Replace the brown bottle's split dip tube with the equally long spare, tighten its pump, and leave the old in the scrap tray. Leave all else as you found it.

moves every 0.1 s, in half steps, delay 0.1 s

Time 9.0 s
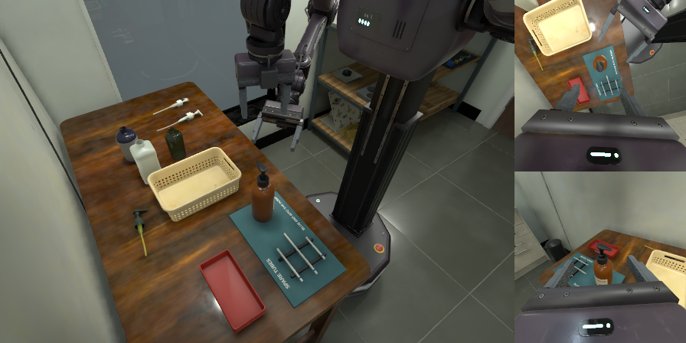C547 R509635405469531410405500533100e559594536 L504598389500600500599500517076e566516350

R502506502e498510500 L504506501e500508500
R502520500e498524500 L504518501e500520500
R502532498e498536498 L504532501e500534502
R502542498e498542498 L502542498e498542500
R504550501e498544498 L502550498e498546500
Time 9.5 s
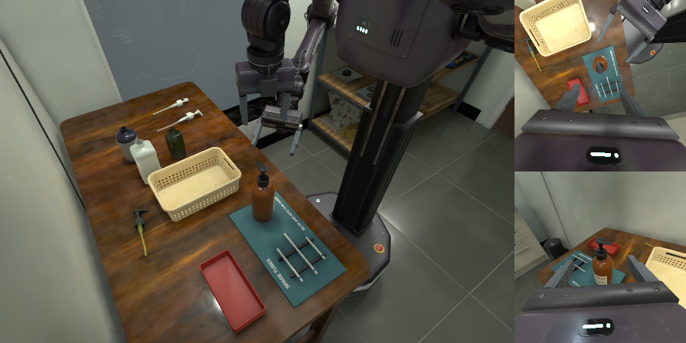C547 R509641405469531410405500533100e559598536 L504603389500600500599500517076e566520350

R504546501e498544498 L504546501e498546500
R502540500e498542498 L504540501e498542500
R502534500e498540500 L504534501e500538502
R504536501e498542500 L504536501e500540502
R504540501e498544500 L504540501e500544502
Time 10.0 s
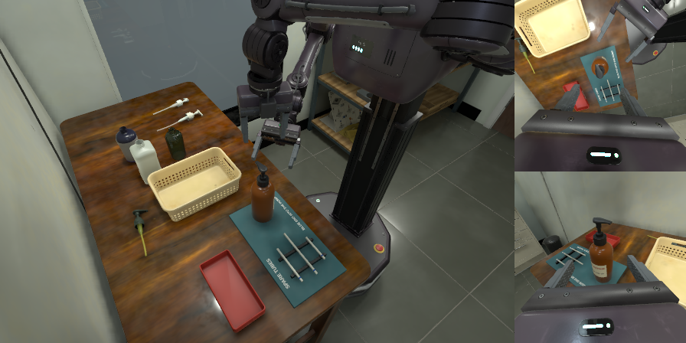C547 R509654405469531410405500533100e559610536 L504616389500600500599500517076e565532350

R502542498e498546498 L502542500e498544500
R502538498e498544498 L502540498e498542500
R502538500e500542498 L504538499e500540500
R502534500e500540500 L504534501e500538502
R504524501e498536502 L502522500e501532504
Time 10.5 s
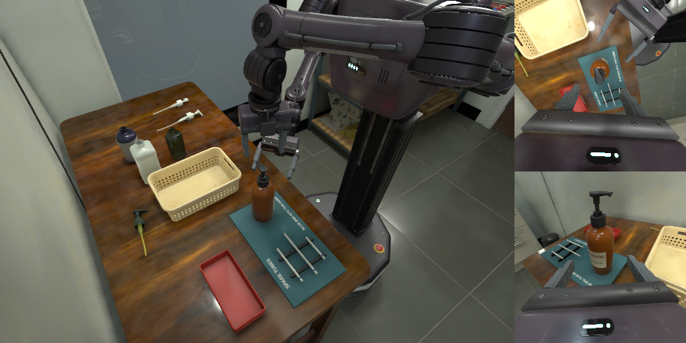C547 R509665405469531410405500533100e559622536 L504627389500600500599500516076e565544350

R504510501 L502508500
hold
hold
L504502499
hold
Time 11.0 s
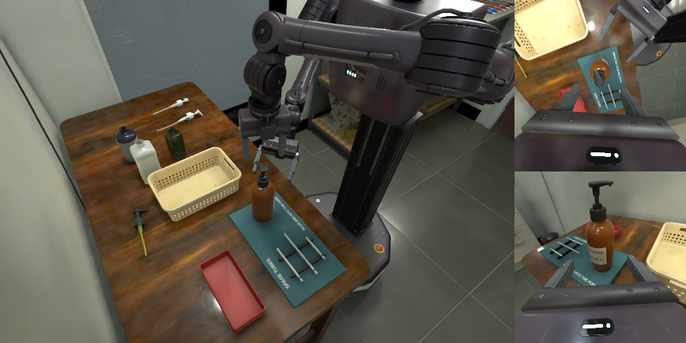C547 R509667406469531410405500533100e559626536 L504629389500600500599500516076e566548351

R500500498
R499504492 L502508500
R497512483 L502522498e497500504
R491522470e480532474 L502538498e497496508
R487530457e472542463 L502552498e494498511
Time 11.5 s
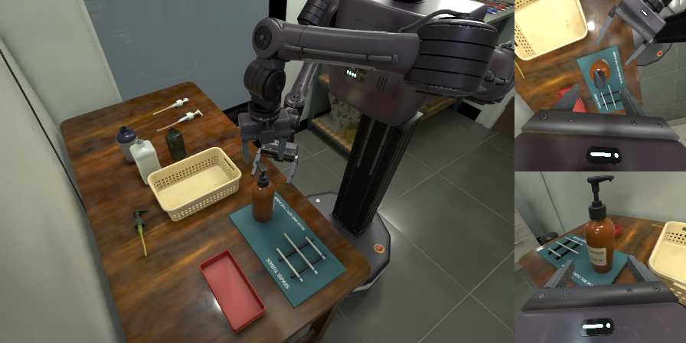C547 R508669403469531410405500533100e558628534 L504633389500600500599500517076e565548351

R482536447e469548453 L500566498e489514506
R479536442e470550445 L502572498
R482532447e474542449 L502562498
R489524456e476530458 L504548499
R493514470e478518472 L504532501
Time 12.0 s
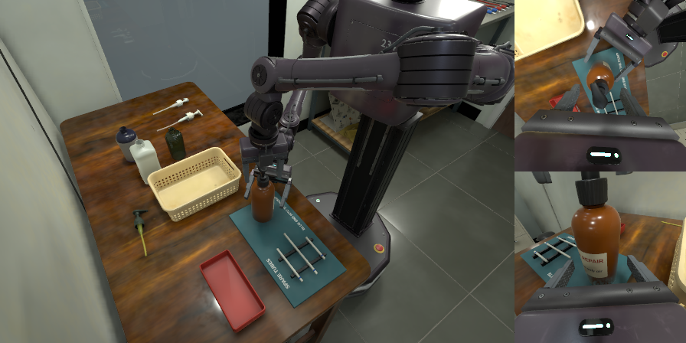C547 R503679388469531410405500532100e551640522 L503651389500600500599500517076e562552352

R495508483e480510485 L504518503
Re487506492
L502500498
R502498498 L502498498
hold
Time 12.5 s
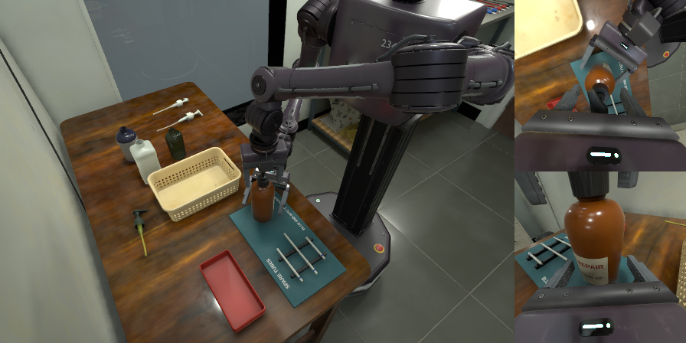C547 R502680384469531410405500532100e547643518 L504654389500600500599500516076e561555351

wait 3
L504498501
hold
L504498499
hold
hold
R502498500500500500460 L502498500500500500460
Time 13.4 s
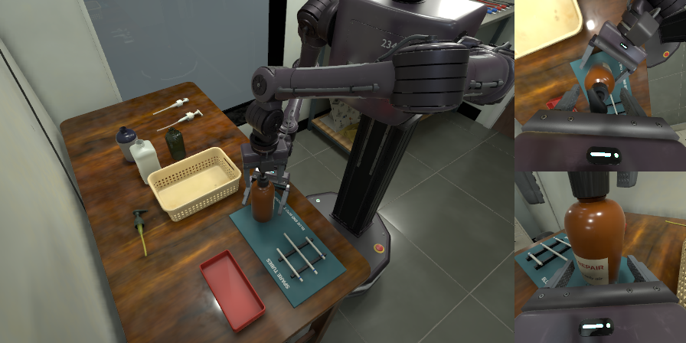C547 R502680384469531410405500532100e547643518 L504654389500600500599500517076e562555351

R502498500500500500460 L502498500500500500460
R502500500502500500460 L502498500500500500460
hold
R502498500500500500460 L504500501500500500460
R504498501500500500460 L504500501500500500460
R504498501500500502460 L504498501500500500460
R502498500500500502490 L502498498500500500464
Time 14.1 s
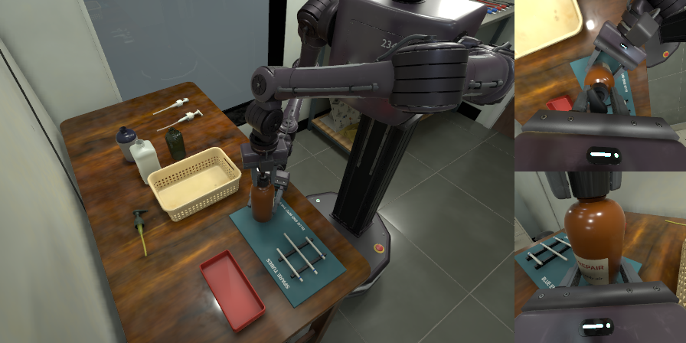C547 R502680384469531410405500532064e547643518 L504654389500600500599500517036e561555351

R502498500500500500490
R500500500500500500490
R502498500500500500490 L504500501500490500500
R502498500 L504500501500470502500
L502500500500442502500
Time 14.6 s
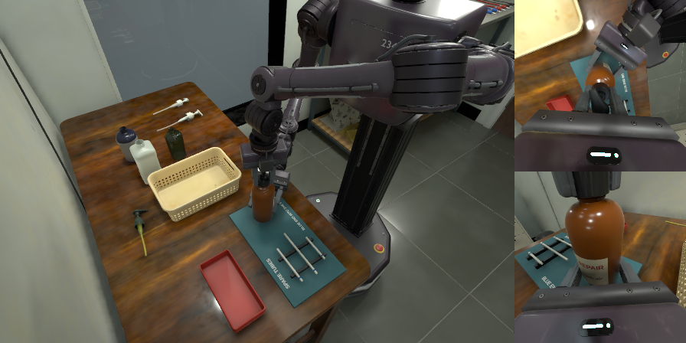C547 R502680384470531410405500531062e546643518 L504654389501600500598499519032e561555351

L502498500500410502500
L502498498500394502500e499514494
L504500499500392502500e498506500
L504500499500392500500e500498502
L504500499498394500500
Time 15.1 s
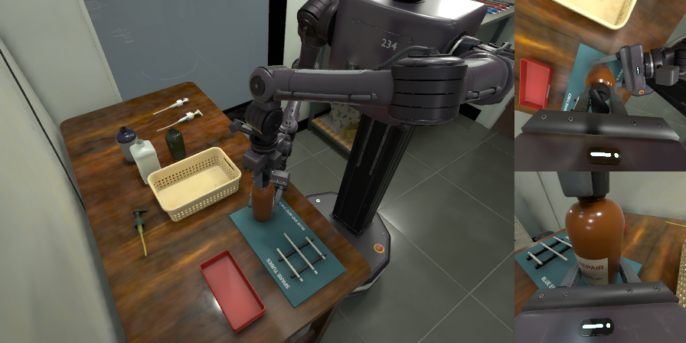C547 R502680384469531410405499532062e547643518 L504654389500600501555499583032e562559349

L502500500498396500500e497500504
L502500498498394500500
L504498499498394502500e497498504
L504498499498394500500e499492504
L504500499498394500500e497496506
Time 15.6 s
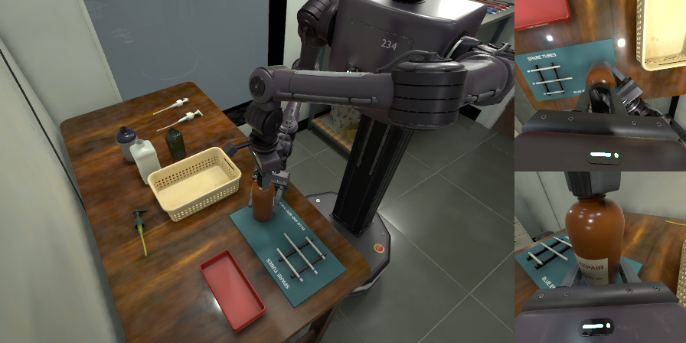C547 R502680384469531410405500532062e547643518 L504654389500600501458499591032e562559349

L504500499498394500500e495502505
L504498499498396500500e495502505
L504500499498396498500e494496509
L504500499498394498500e495500507
L504498499498394498500e495502505
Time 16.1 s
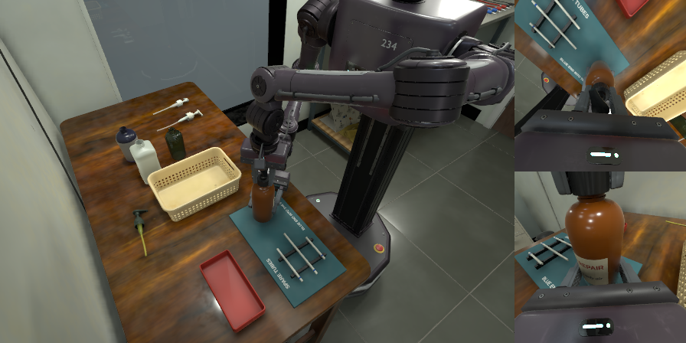C547 R502680384470531410405500532062e547643518 L504654389499600501401499513032e562558349

L504498499498394498500e495502505
L504500499500394498500e497496506
L504500499500394498500e495502505
L506498499500396498500e495500505
L506498499500396498500e497500504
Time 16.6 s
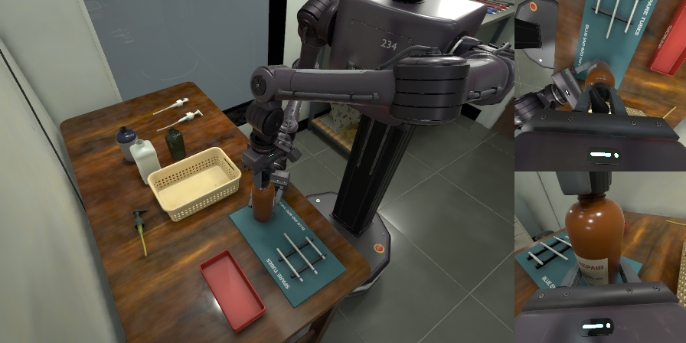C547 R502680384470532410405500532062e547643518 L504654389499600500437500423032e562559349

L504500501500394498500e495500507
L504500501500404498500
L504500501500426498500
L504500499500452498500
L504500499500478498500
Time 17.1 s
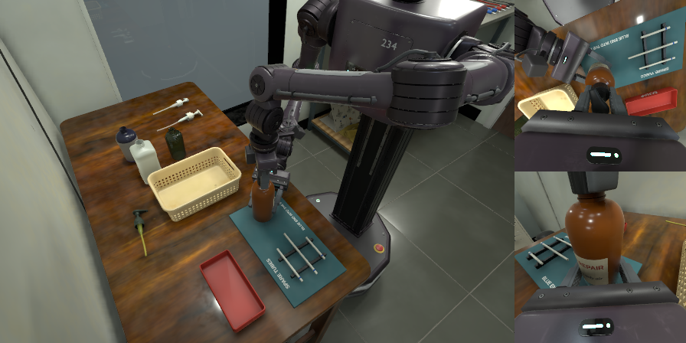C547 R502680384470531410405500532062e547643518 L504653389500600500521500402032e561560349

hold
hold
L506500499500500500540
L506500499500500500540
L504500501500502498540
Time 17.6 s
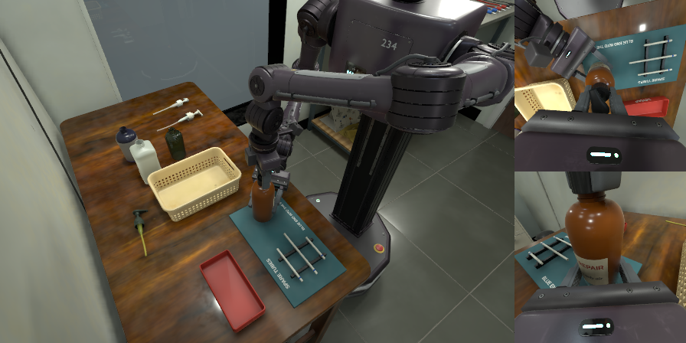C547 R502680384470531410405499532062e547643518 L504653389499600500531500405032e562561348

L504500501500502498540
L504500501500502498540
L502498500500500500535
L502498500500500500500
hold
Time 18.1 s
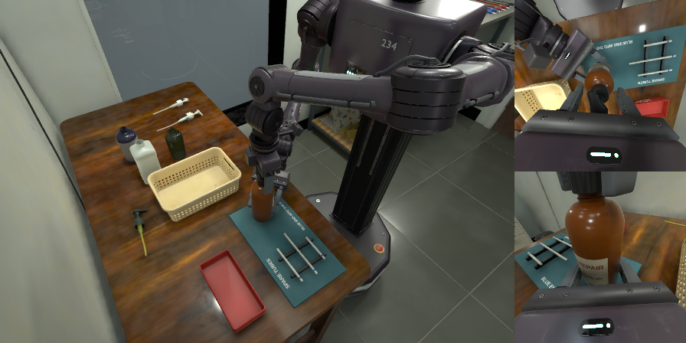C547 R502680384469531410405500532062e547643518 L504654389500600500531500405070e562561348

L502498500500504500500
L502498500500520500500e499488506
L502498500500542500500
L504498501500568500500
L502498500500590500500
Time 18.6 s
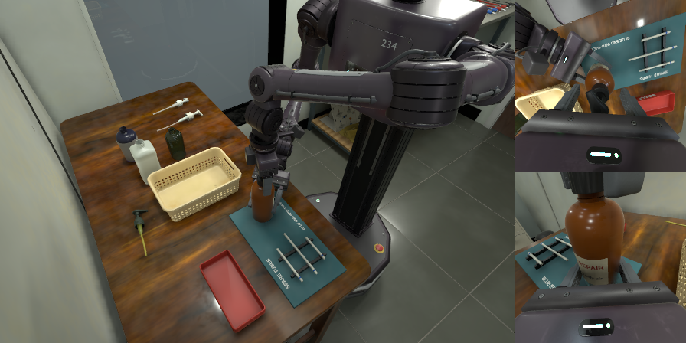C547 R502680384469531410405500532062e547643518 L504654389500600500515500401076e561559349

L502498498500600500500e499470516
L502498498500602500500
L504498501500602500500
L504498501500602500500e499472518
L502498498500602500500
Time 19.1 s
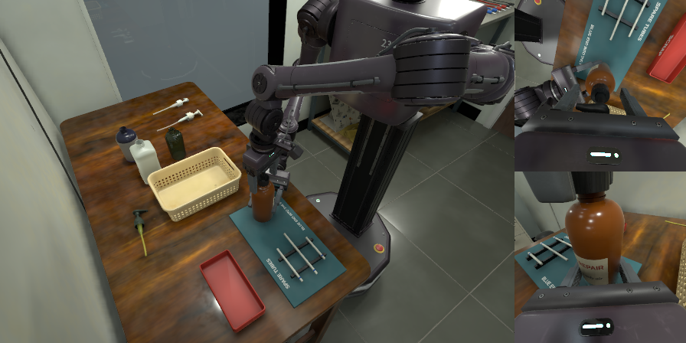C547 R502680384469531410405500532062e547643518 L504654389500600500429500429076e562552353

L502498500500602500500
L502500500500602500500e500472524
L502498500500602500500
L504498501500602500500
L504498499500600500500e501472529
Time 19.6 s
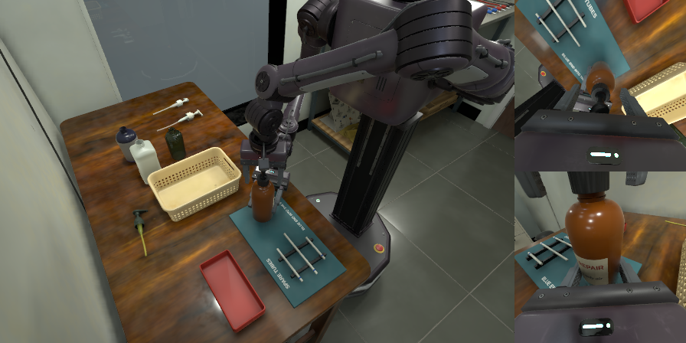C547 R502680384469531410405500532062e547643518 L504654389500600500402500521076e562544359

L502498498500600500500e501482518
L502498500500602500500e499498504
L502500500500602500500e500500502
L502498500500602500500e500500502
L502498500500602500500e500500500
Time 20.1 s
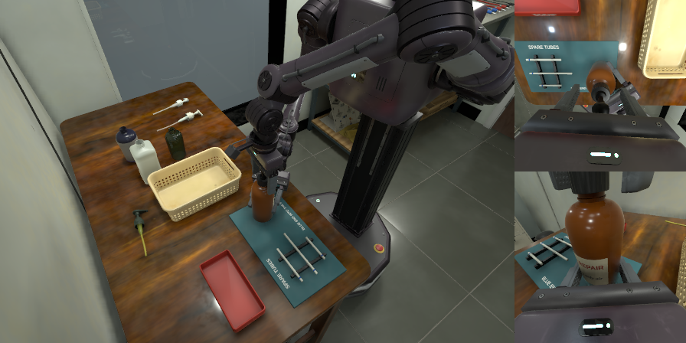C547 R502680384469531410405500532062e547643518 L504654389500600500462500593076e562540363

L502498500500602500500e500500500
L502498500500602500500e498502500
L504498501500602500500e498504498
L502500498500602500500e498504498
L502500498500602500500e499498504
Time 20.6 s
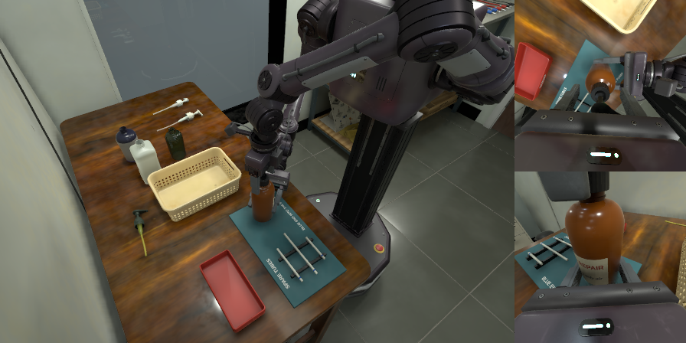C547 R502680384469531410405500532062e547643518 L504653389500600500556500583076e562540363

L502498500500602500500e500500502
L504498501500602500500e498502500
L504498501500602500500e498502502
L504498499500600500500e498502500
L504500499500582500500
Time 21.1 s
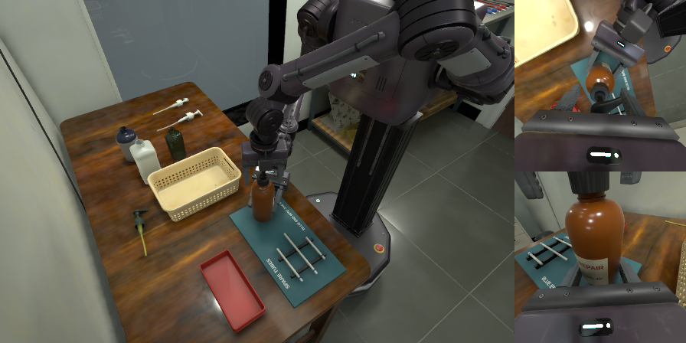C547 R502680384469531410405500532062e547643518 L504653389500600500600500499076e562539363

L502500500500560500500
L502498500498534500500
hold
hold
hold
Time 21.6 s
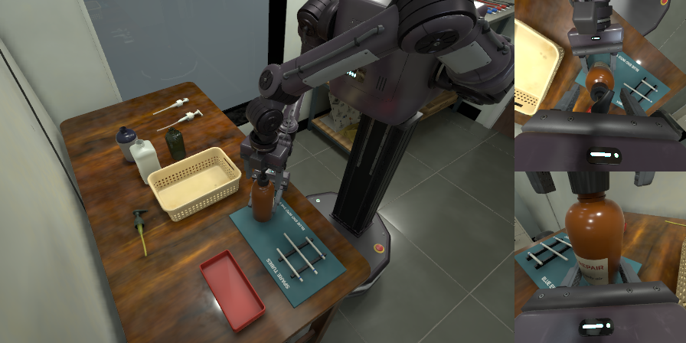C547 R502680384469531410405500532062e547643518 L504653389500600500588500452076e562538366

hold
L504500501500500500460
L504500501500500500460
L502498500500500500460
L502498500
L502498500500500500460
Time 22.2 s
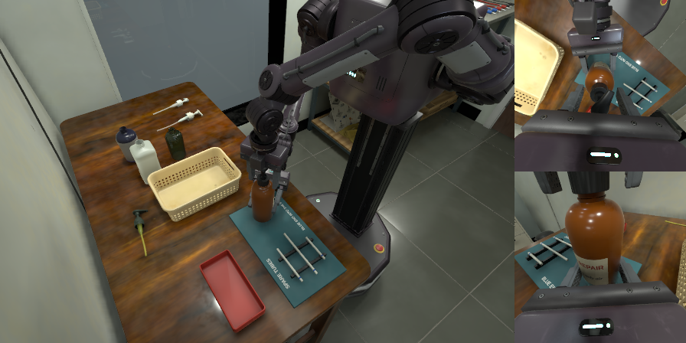C547 R502680384469531410405500532062e547643518 L504654389500600500588500453054e562538366

L504498501502500500460
L504498501502500500464
hold
L502500498
hold
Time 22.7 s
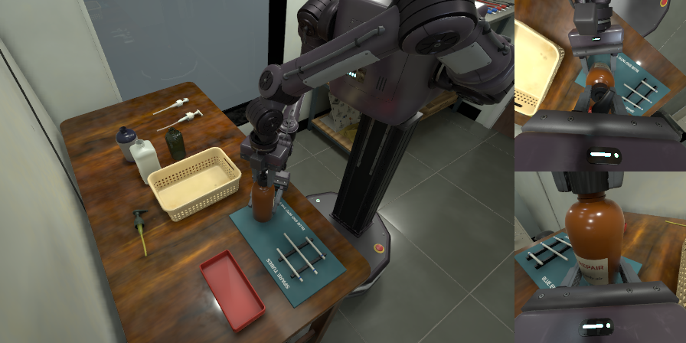C547 R502680384469531410405500532062e547643518 L504653389500600501588500452032e562538365

L502498498498496500500
L502498498498478500500
L502500498500456502500
L504500499500428502500
L504498499500404500500
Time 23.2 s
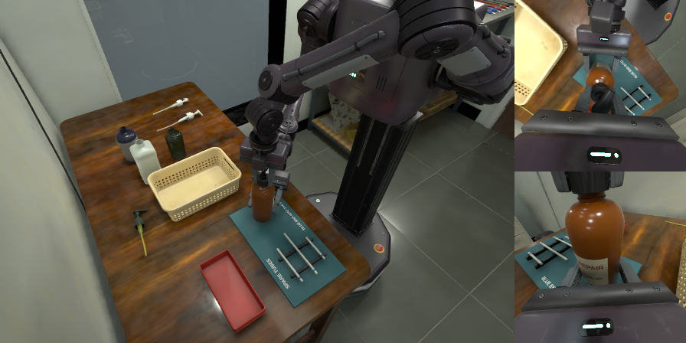C547 R502680384469531410405499532062e547643518 L504653389500600501597500475032e562539364

L502498498500394500500
L502500498498394500500
L504500499498392500500
L504498499498392500500
L504500499498392500500
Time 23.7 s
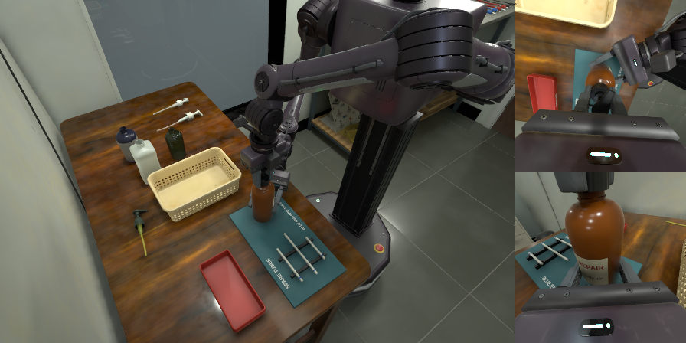C547 R502680384470531410405500532062e547643518 L504653389500600501572500569032e562547356

L504500499498392500500
L504500499498392500500
L504500499498394500500
L504500499498394500500
L504500499500392500500e496516497
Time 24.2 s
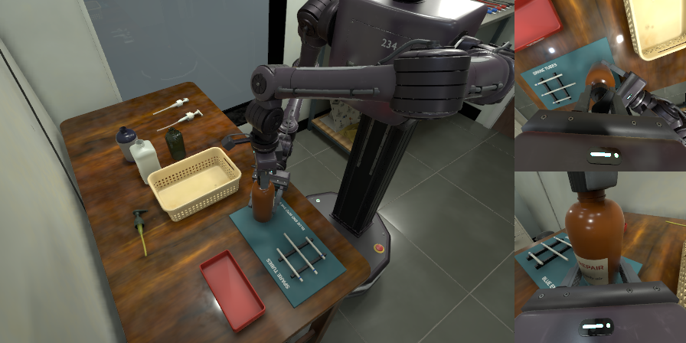C547 R502680384470531410405500532062e547643518 L504653389499600501478499598032e562556350

L504500499500392500500e497502504
L504500501498392498500e497494508
L504500501498392498500e495502505
L504500501498394498500e495500505
L504500499500394500500e497500504
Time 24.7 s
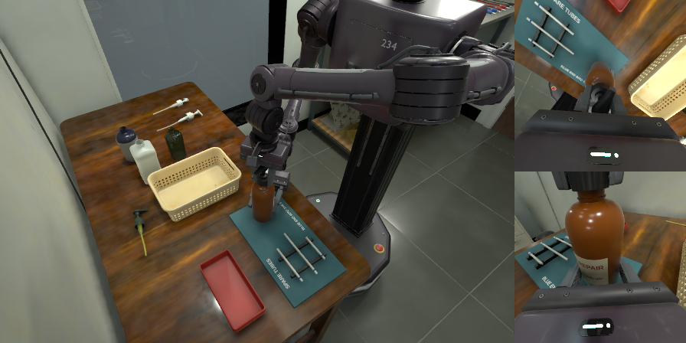C547 R502680384470531410405500532062e547643518 L504653389499600500405499530032e562558349

L506500499500392500500e497500504
L504500501500392498500e495506503
L504500501500392498500e495500505
L504500501500392500500e497496506
L504498501500396500500e497500504
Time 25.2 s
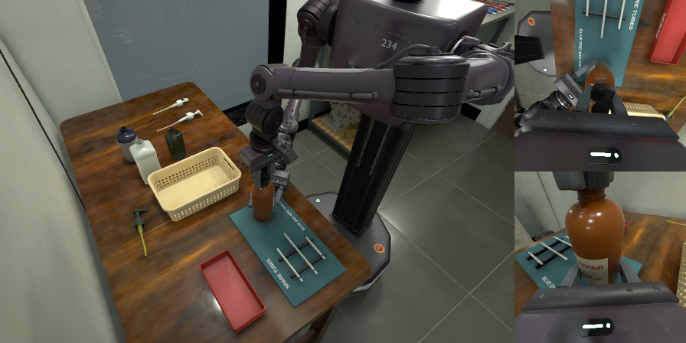C547 R502680384470531410405500532062e547643518 L504653389499600500425500434032e562558349

L504496501500418498500
L502494498500446500500e497500504
L502492500500468500500e501488504
L504490501500482500500e501486504
L502494500500490500500e502492502
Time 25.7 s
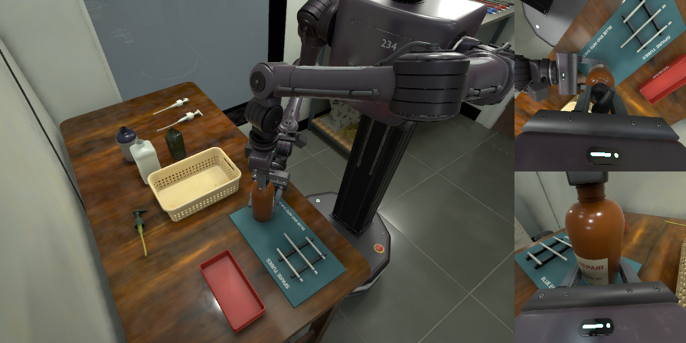C547 R502680384469531410405500532062e547643518 L504652389500600500474500403032e562557350

L502498500
hold
hold
R502500500500500500530e490500498 L504490501
R502502500e486498500 L504480501500498502500
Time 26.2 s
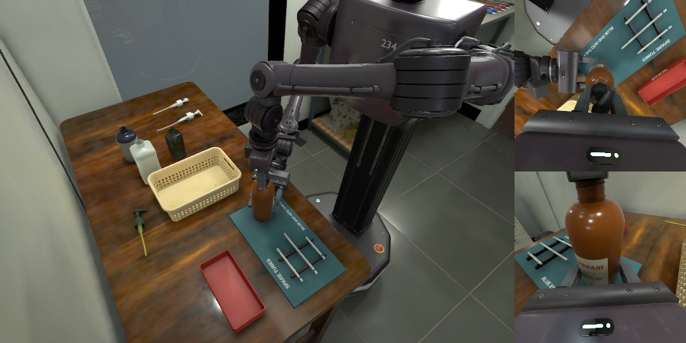C547 R502680384469531410405500532062e547643518 L504651389501600500477500403032e562556350

Re488500500 L502464500500492502500
L502450498500484500500e511466506
L502428500502474500500e518444513
L504420501500464500500e521438518
Re492500499 L504420501500456500500e519448517
